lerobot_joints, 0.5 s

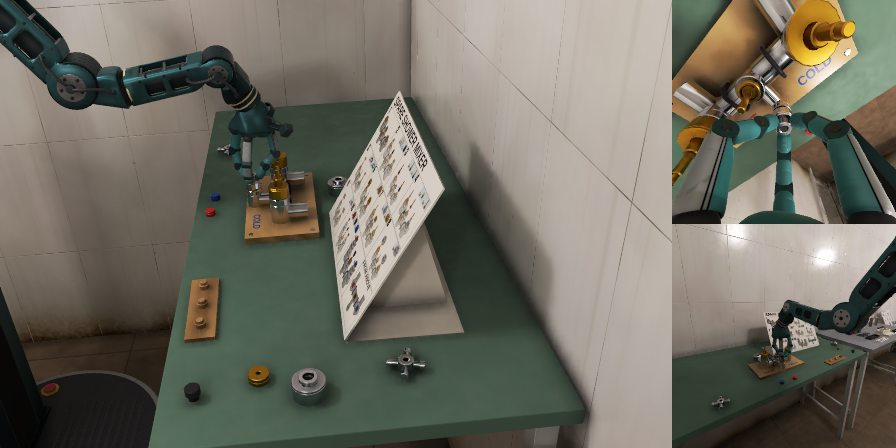R joints -4 27 72 10 -67 162, 567 48 939, -11 -5 -99, -92 -36 12, 17, tips 0 -17 151, 15 8 153, -15 9 153. Torso joints 827. Base. Camera 696 -1232 1544, 3 86 -50, 100 -6 -5
{"j1.pos": -4.1, "j2.pos": 26.9, "j3.pos": 71.6, "j4.pos": 10.0, "j5.pos": -67.1, "j6.pos": 161.6, "grip.pos": 12, "thumb_x.pos": 0.0, "thumb_y.pos": -16.5, "thumb_z.pos": 150.8, "index_x.pos": 14.7, "index_y.pos": 8.5, "index_z.pos": 153.1, "middle_x.pos": -14.9, "middle_y.pos": 8.6, "middle_z.pos": 152.9, "t1.pos": 827.1, "forward.pos": 0.0, "left.pos": 0.0, "turn_left.pos": 0.0}

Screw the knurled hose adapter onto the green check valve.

{"j1.pos": -0.8, "j2.pos": 33.4, "j3.pos": 60.0, "j4.pos": 32.4, "j5.pos": -88.1, "j6.pos": 99.4, "grip.pos": 17, "thumb_x.pos": 0.0, "thumb_y.pos": -20.4, "thumb_z.pos": 150.8, "index_x.pos": 18.0, "index_y.pos": 10.6, "index_z.pos": 153.1, "middle_x.pos": -18.1, "middle_y.pos": 10.7, "middle_z.pos": 152.9, "t1.pos": 827.1, "forward.pos": 0.1, "left.pos": 0.0, "turn_left.pos": 0.0}
